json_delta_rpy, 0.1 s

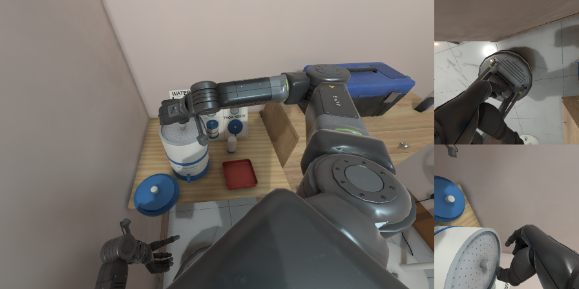R 489 -217 335, 55 -32 -77, 50 87 0, 31, tips 15 15 124, 15 78 126, 6 44 74, -10 40 66, -21 39 59. L 241 19 -18, -26 -83 -50, 12 -54 83, 96, tips 15 12 123, 21 -106 124, 4 -106 125, -13 -107 122, -28 -104 102. Base. Head -39 50. Camera 50 -51 733, 50 -41 -76, -63 -77 0

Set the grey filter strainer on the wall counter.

{"right": {"position": {"x": 3.3, "y": -7.4, "z": -5.8}}}
